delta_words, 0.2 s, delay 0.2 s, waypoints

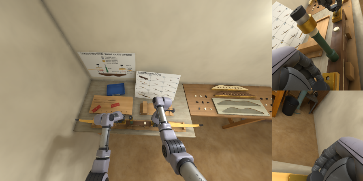R 174 848 211, 0 100 0, -50 0 -87, 25, tips 15 26 124, 22 67 125, 5 67 125, -12 43 56, -28 40 51. L -136 848 226, 0 100 0, -85 0 -52, 26, tips 15 -25 124, 22 -67 126, 5 -65 125, -12 -43 57, -28 -40 51. Base. Head 0 58. Camera 968, 0 85 53, 100 0 0

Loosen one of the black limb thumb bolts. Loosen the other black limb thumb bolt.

R right 0 ccw 2 open 1t500501499i500500500m500500500r500501500l500500500 L right 0 ccw 2 open 1t500500500i500500500m500499500r500500500l500500500 B500500500
